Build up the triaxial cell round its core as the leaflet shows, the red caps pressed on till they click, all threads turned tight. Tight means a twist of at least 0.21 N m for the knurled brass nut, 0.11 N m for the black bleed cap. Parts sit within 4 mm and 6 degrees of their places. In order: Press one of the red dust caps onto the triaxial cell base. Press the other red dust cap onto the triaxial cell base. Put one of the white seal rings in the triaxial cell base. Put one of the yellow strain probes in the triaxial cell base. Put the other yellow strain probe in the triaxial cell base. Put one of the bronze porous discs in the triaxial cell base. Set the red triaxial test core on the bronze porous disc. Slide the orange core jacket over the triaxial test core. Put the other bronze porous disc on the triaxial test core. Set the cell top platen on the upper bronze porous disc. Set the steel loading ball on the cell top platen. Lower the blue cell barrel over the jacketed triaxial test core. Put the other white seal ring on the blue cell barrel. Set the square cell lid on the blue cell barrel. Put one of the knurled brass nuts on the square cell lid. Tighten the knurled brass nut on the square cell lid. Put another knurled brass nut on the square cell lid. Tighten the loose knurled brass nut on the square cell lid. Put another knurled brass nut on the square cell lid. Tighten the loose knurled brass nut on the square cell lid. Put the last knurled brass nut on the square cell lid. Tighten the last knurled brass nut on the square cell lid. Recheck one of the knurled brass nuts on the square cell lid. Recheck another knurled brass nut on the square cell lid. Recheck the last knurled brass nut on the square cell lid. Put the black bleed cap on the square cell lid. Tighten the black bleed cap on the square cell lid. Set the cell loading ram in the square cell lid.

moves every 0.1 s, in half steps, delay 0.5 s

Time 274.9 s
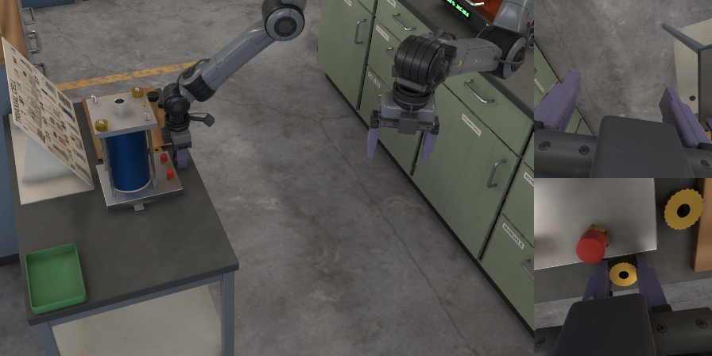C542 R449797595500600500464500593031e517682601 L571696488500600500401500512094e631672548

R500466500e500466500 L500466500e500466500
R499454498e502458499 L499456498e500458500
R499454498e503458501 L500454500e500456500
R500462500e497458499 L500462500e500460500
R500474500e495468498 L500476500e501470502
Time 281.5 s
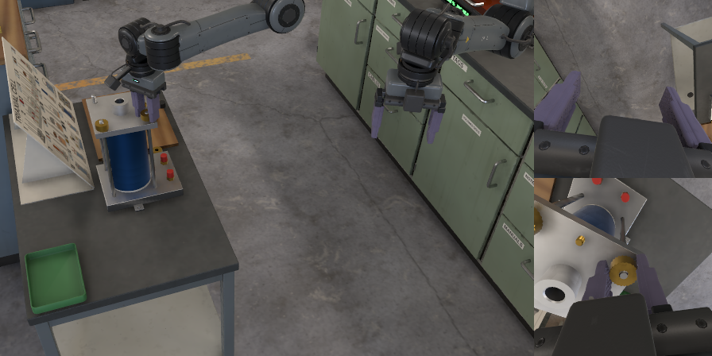C542 R435733563500600500586500449039e513667582 L571684488500600500401500512094e631659548

hold
R500500500500452500500
R500500500500404500500
R501502502500390500500
R500502500500388500500
R500500500500388500500
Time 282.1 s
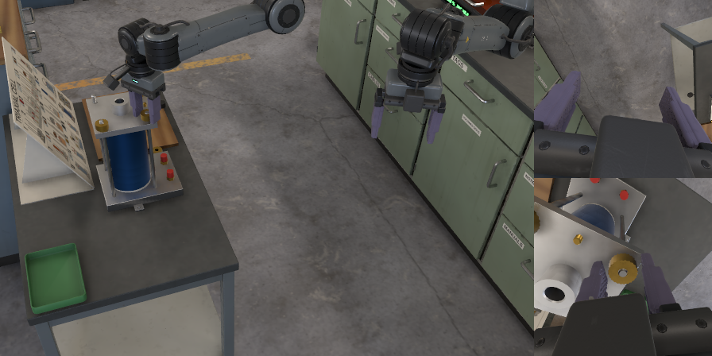C542 R435733562500600500586500448042e513667581 L571684487500600500401500512094e631659548

R501500502498388501500
R500502500498388501500
R502502499500390500500
R500500500500390500500
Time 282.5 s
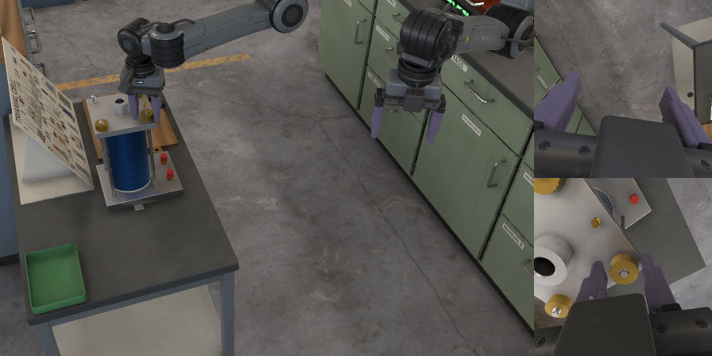C542 R435733562500600500600500503042e516669586 L571684488500600500401500512094e631659548

R500500500500388500500
R500500500500388500500
R500500500500388500500
R500502500500390500500
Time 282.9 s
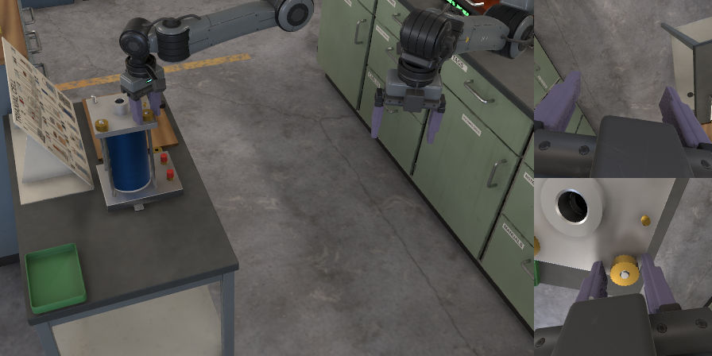C542 R435733562500600500562500578042e519670590 L571684488500600500401500512094e631659548

R500502500500388500500
R500500500500388500500
R500500500499390498500
R500500500499390498500
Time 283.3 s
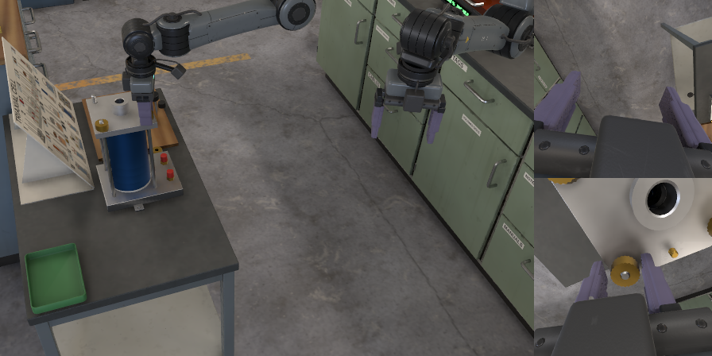C542 R435733562500600500481500598042e521670592 L571684487500600500401500512094e631659548

R498500501500388500500
R500502500500388500500
R500502500500388500500
R499500498500388500500
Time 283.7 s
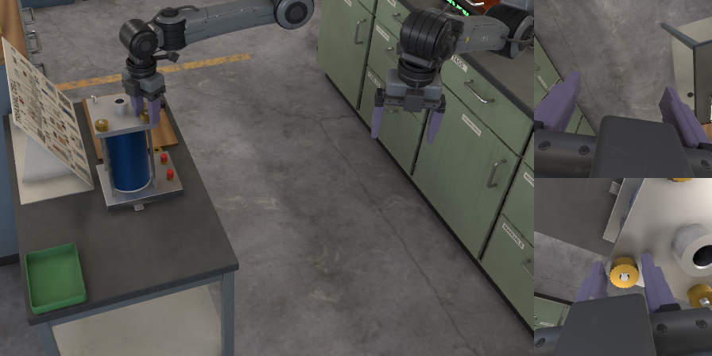C542 R435733562499600500413499549042e520670593 L571684488500600500401500512094e631659548

R500500500500394500485e460488513
R500500500499422498500
R498500501499462498500
R500500500500526500500
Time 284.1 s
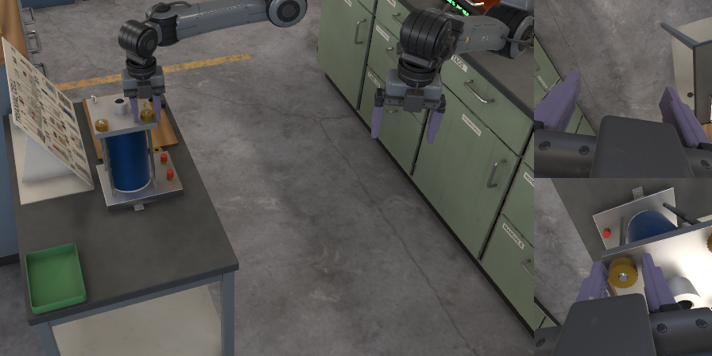C542 R435734562500600500406500466042e515669594 L571684488500600500401500512094e631659548

R502500499498584501500
R501500497498610501500
R501500497500614500500
R501500497500616500494
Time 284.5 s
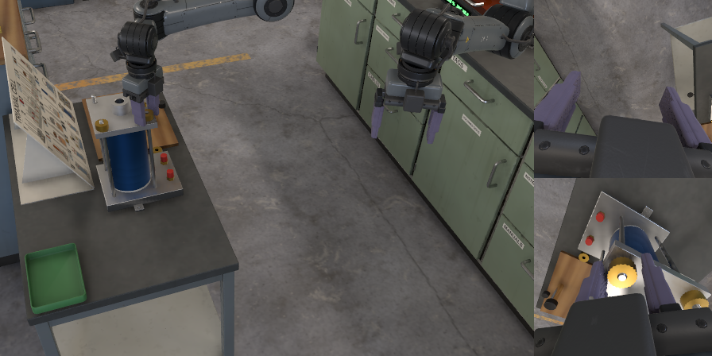C542 R435734562500600500458500409040e507667597 L571684488500600500401500512094e631659548

R500500496498616501500
R500500496498614501500
R498500496498614501500
R498500496498616501500
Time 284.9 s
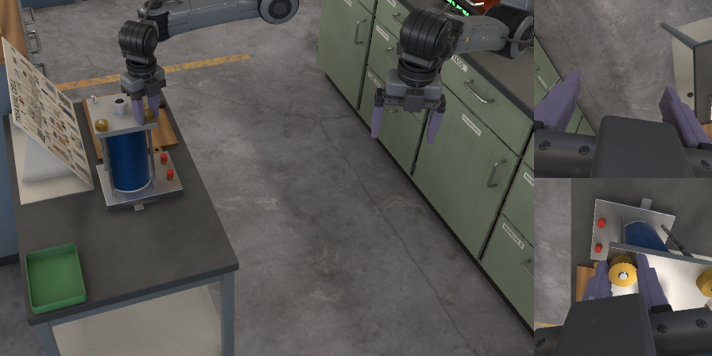C542 R435734563500600500420500440032e512669595 L571684488500600500401500512094e631659548

R498500496498616501500
R497500497498616501500
R497500497499616503500
R497500497499614503500
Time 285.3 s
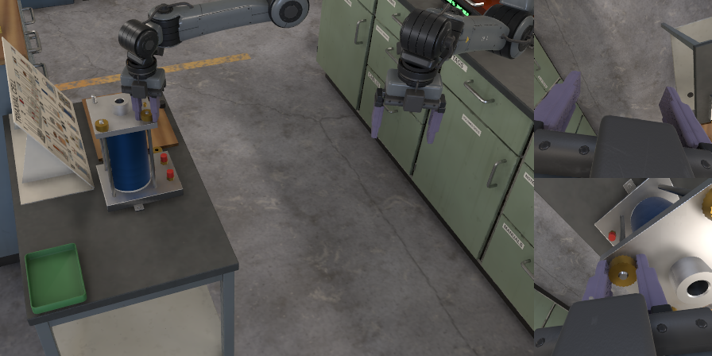C542 R436734563500600501405500532031e519670594 L571684488500600500401500512094e631659548

R497500497499614503500
R497500497498616501500
R496500500498616501500
R496500500500616500500
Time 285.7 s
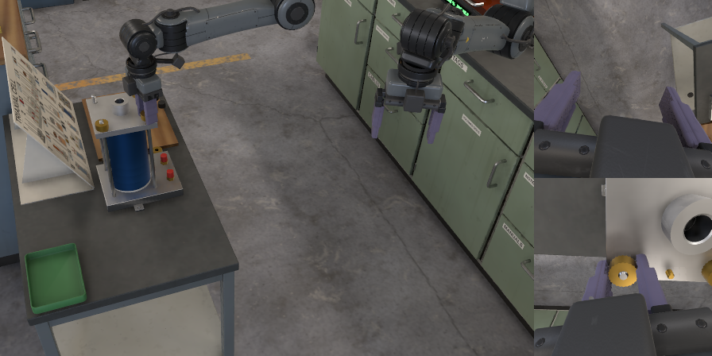C542 R436734563501600500453500588031e520670593 L571684488500600500401500511094e631659548

R496500500501616502500
R497500499501614502500
R498500501498616501500
R498500501498616501500
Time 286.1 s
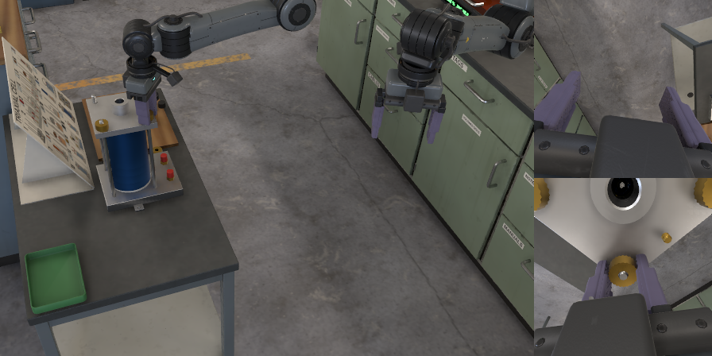C542 R436734562500600500546500589031e520670590 L571684487500600500401500512094e631659548

R498500501500610500511
R498500501500582500500
R500500500500552500500
R500500500500526500500
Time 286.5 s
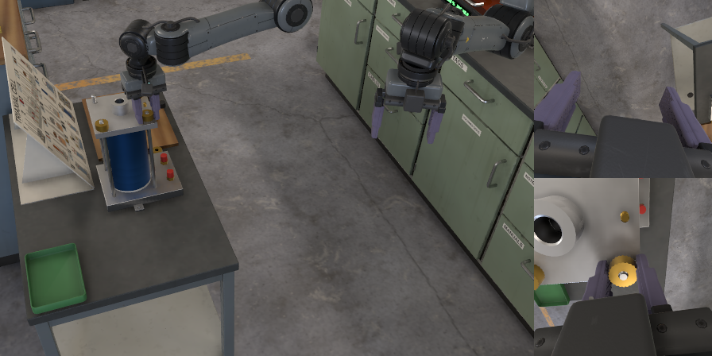C542 R436734562500600500597500524031e517669586 L571684487500600500401500512094e631659548

hold
hold
hold
hold
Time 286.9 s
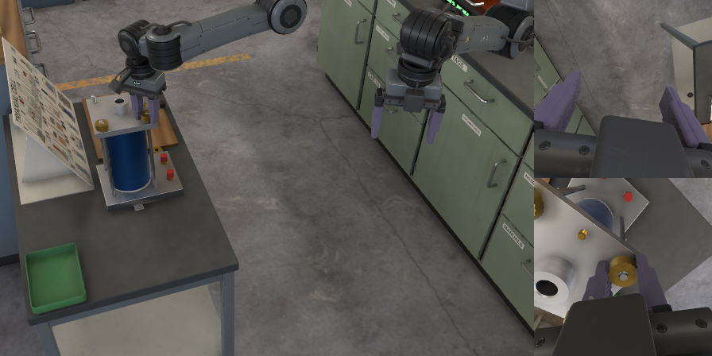C542 R435734563500600500590500456041e514667581 L571684487500600500401500512094e631659548

hold
R500500500500452500500
R500500500500404500500
R501500502500390500500
R500500500500390500500
R500500500498390501500
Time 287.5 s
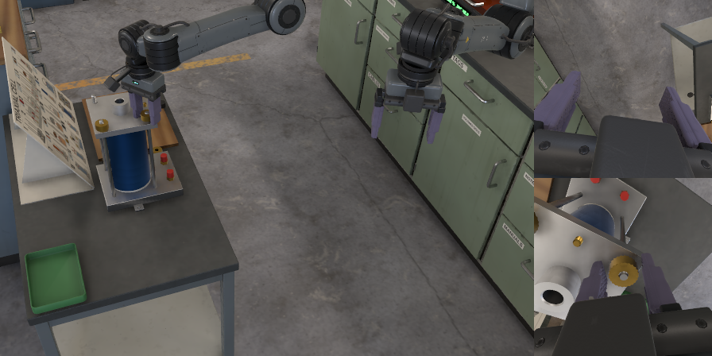C542 R435734562500600500586500450042e514667581 L571684488500600500401500512094e631659548

R500500500498388501500
R500500500500388500500
R500498500500390500500
R500500500498390501500
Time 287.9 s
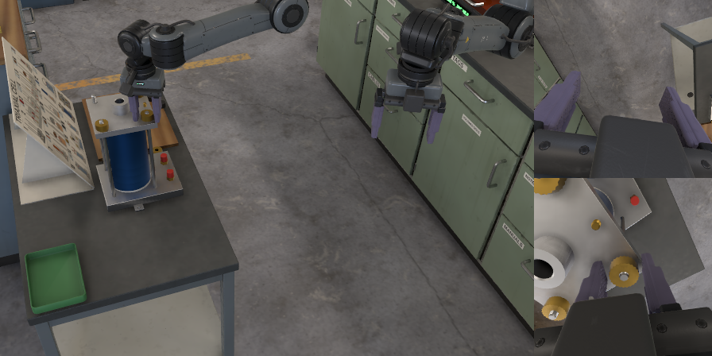C542 R435734562500600500599500515042e517669587 L571684488500600500401500512094e631659548

R500500500498390501500
R500500500500388500500
R500500500500388500500
R500500500500390500500
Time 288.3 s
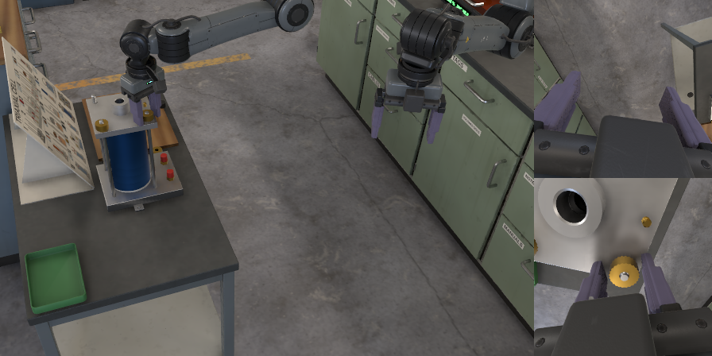C542 R435734562500600501552500585042e520670591 L571684488500600500401500512094e631659548

R500500500500390500500
R500500500500388500500
R500500500500390500500
R500500500500390500500
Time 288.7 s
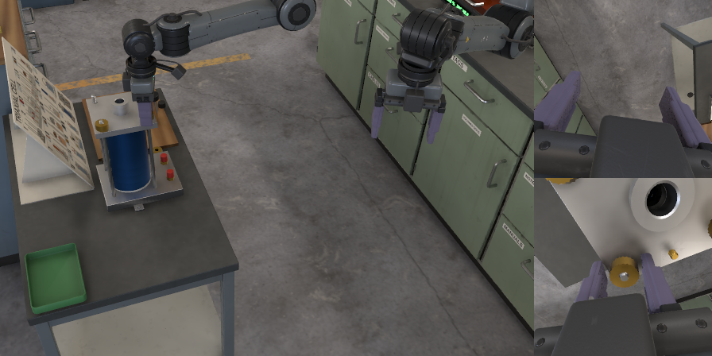C542 R435734562500600500470500595042e521670592 L571684488500600500401500512094e631659548

R498498501500388500500
R500500500500388500500
R500500500500388500500
R500500500500390500500
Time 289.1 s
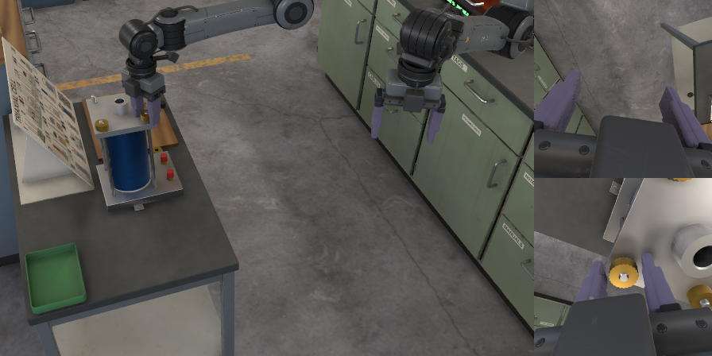C542 R435734562500600500408500539042e519670594 L571684488500600500401500512094e631659548

R500500500500396500485
R500500500499422498500
R499498498499460498500
R499500498500526500500
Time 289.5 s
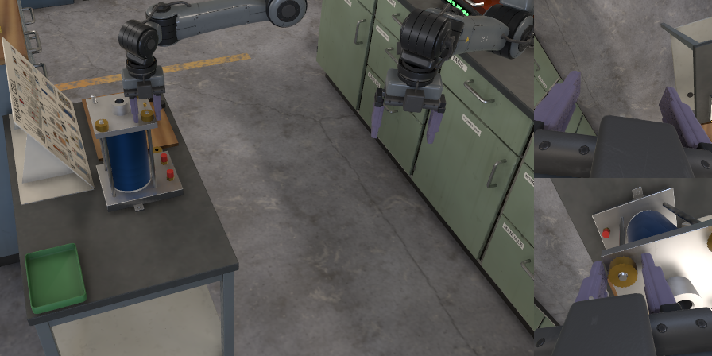C542 R435734562499600500410499456042e514669595 L571684487500600500401500512094e631659548

R499500498500584500500
R499500498500608500500
R501500497500614500494
R501500497500616500500
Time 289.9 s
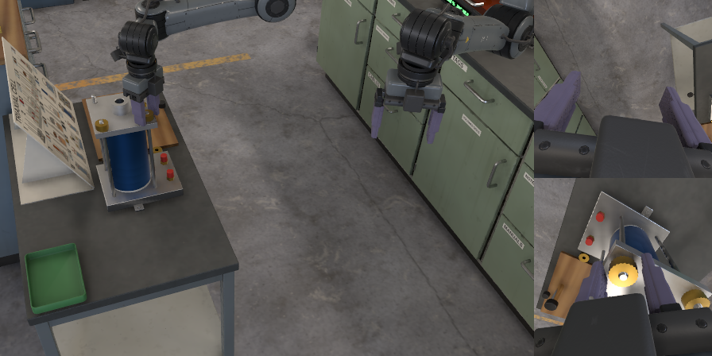C542 R435734563500600500457500409039e508667597 L571684488500600500401500512094e631659548

R500500496498616501500
R498500496498614501500
R498500496498614501500
R498500496498616501500
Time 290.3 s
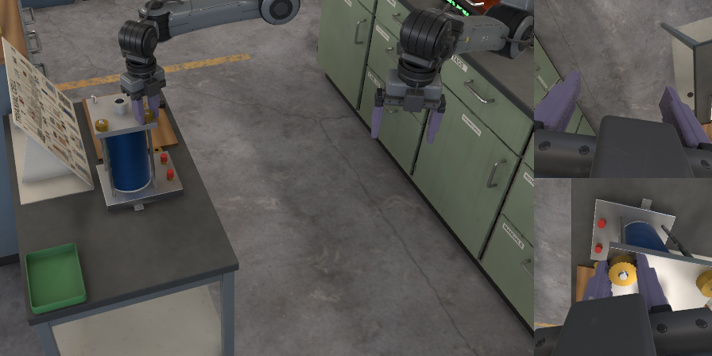C542 R435734563500600500414500449031e514669595 L571684488500600500401500512094e631659548

R498500496500616500500
R498500496500616500500
R497500497498614501500
R497500497498614501500
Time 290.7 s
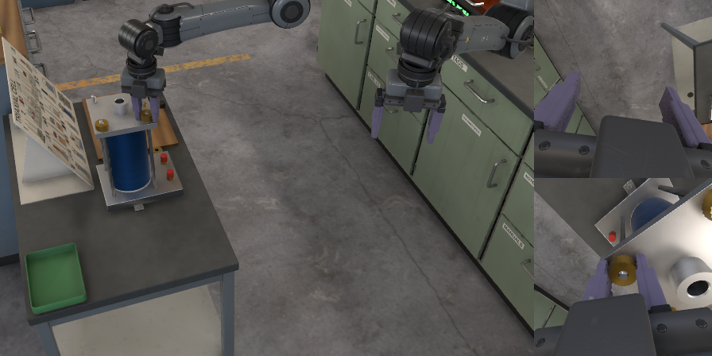C542 R436734563500600500402500522031e518670594 L571684488500600500401500512094e631659548

R497500497499616503500
R497500499499616503500
R497500499498614501500
R497500499500614500500
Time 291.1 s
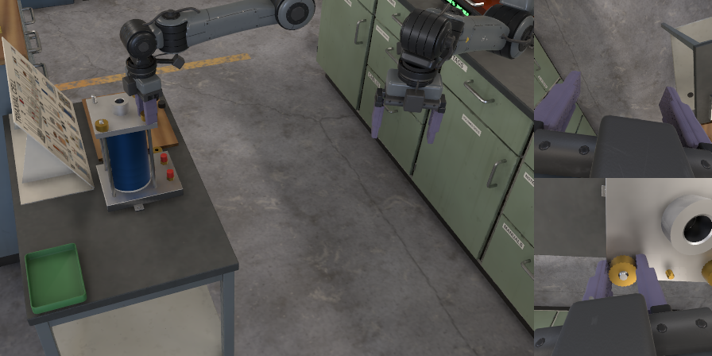C542 R436734563500600500463500593031e521670592 L571684488500600500401500512094e631659548

R497500499500616500500
R497500499498616501500
R497500499500614500500
R498500501500614500500
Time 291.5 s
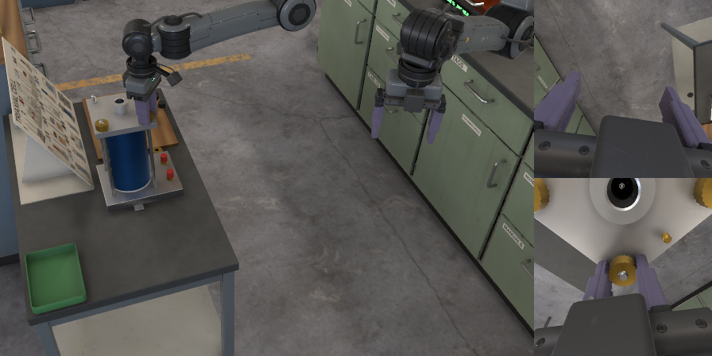C542 R436734562500600500546500589031e520670590 L571684487500600500401500511094e631659548

R498500501501610502511
R500500500500584500500
R500500500498552501500e497496484
R500500500498526501500
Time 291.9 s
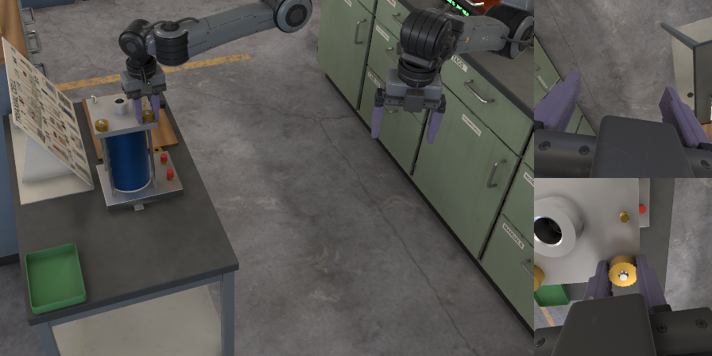C542 R436734562500600500597500523031e516669586 L571684487500600500401500512094e631659548

hold
R500500500500502500500
hold
hold
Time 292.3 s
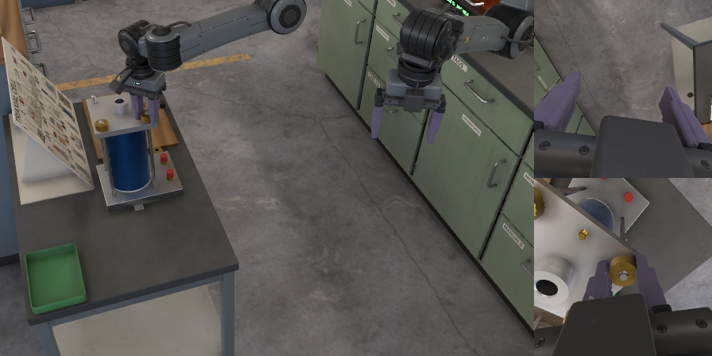C542 R435734562500600500592500460031e514667581 L571684487500600500401500512094e631659548

hold
R500500500500452500500
R500500500500404500500
R501500502501390502500
